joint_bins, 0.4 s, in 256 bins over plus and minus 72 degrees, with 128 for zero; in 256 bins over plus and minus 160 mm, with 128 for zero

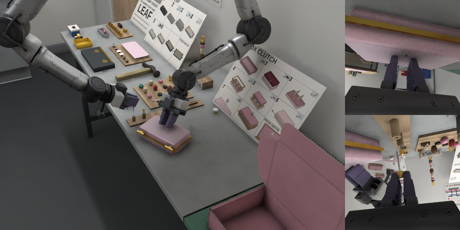R joints -23 45 -53 102 104 -23 -114, 65 -128 106, 2 85 -52, -100 2 0, 8. L joints 21 20 -98 92 -2 -41 37, 208 -59 70, 23 -53 -82, 92 39 0, 20. Torso joints 648. Base. Camera 1148 -534 871, -72 38 -59, 47 89 1

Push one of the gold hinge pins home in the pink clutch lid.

130 128 129 140 60 132 204 1 128 128 128 128 128 128 128 55 128 128 128 128
